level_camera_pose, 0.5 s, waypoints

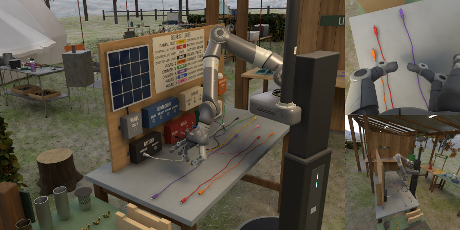R 54 749 1413, -39 88 -29, -58 1 81, 21, tips 0 -23 158, 30 124 157, 0 21 160, -30 125 157. Base. Camera 851, -1 33 94, 100 4 0
R514687603461588471442501581021t500500500i500500500m500500500r500500500 B500500500

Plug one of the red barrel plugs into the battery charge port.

R508693567466590472422491562021t500499500r500499500
